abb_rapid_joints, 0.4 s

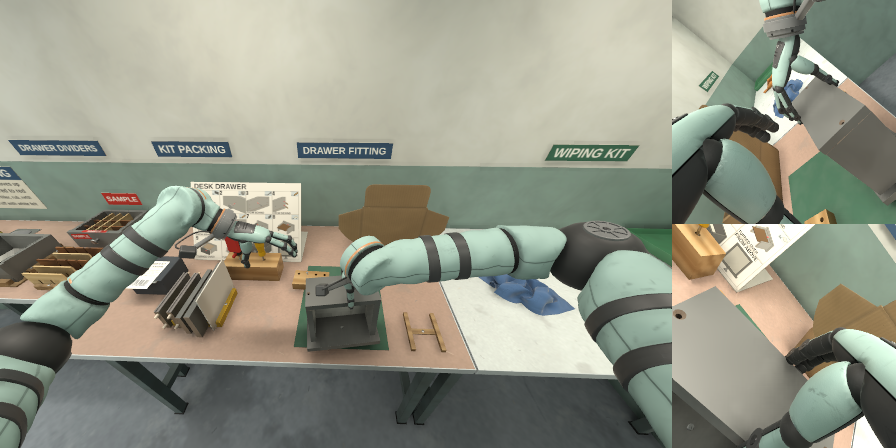R joints 89 40 -82 113 78 -93 119, 466 -13 196, -1 1 -100, 99 13 -1, 74, tips 13 -3 105, 18 83 106, 3 83 105. L joints 49 53 -25 95 130 -89 -18, 493 168 257, 4 -25 -97, -13 96 -25, 81, tips 12 18 99, 18 -97 99, 4 -97 101. Torso joints 290. Base. Camera 126 4 632, 81 3 -59, 3 -100 0
T_ROB_R: MoveAbsJ [89.1,40.2,-82.3,112.9,78.0,-92.7,118.6], vmax, fine, tool0;
T_ROB_R: g_MoveTo 74.1;
T_ROB_R: Set_thumb [13.1,-3.3,105.1];
T_ROB_R: Set_index [17.7,83.3,105.6];
T_ROB_R: Set_middle [2.7,83.5,105.4];
T_ROB_L: MoveAbsJ [49.5,53.2,-24.5,95.2,130.2,-89.0,-17.8], vmax, fine, tool0;
T_ROB_L: g_MoveTo 80.6;
T_ROB_L: Set_thumb [12.3,18.2,98.7];
T_ROB_L: Set_index [18.1,-97.1,99.4];
T_ROB_L: Set_middle [3.5,-97.4,100.7];
Set_torso [290.2];
Set_base [0.0,0.0,0.0];

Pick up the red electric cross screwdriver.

T_ROB_R: MoveAbsJ [88.7,40.1,-82.4,112.8,77.5,-92.5,118.7], vmax, fine, tool0;
T_ROB_R: g_MoveTo 59.0;
T_ROB_R: Set_thumb [15.0,47.6,98.0];
T_ROB_R: Set_index [17.2,50.1,105.5];
T_ROB_R: Set_middle [3.7,62.5,104.4];
T_ROB_L: MoveAbsJ [49.5,53.1,-24.6,95.1,130.2,-89.0,-17.9], vmax, fine, tool0;
T_ROB_L: g_MoveTo 80.4;
T_ROB_L: Set_thumb [13.1,18.8,98.3];
T_ROB_L: Set_index [18.2,-97.8,98.8];
T_ROB_L: Set_middle [3.6,-97.5,100.6];
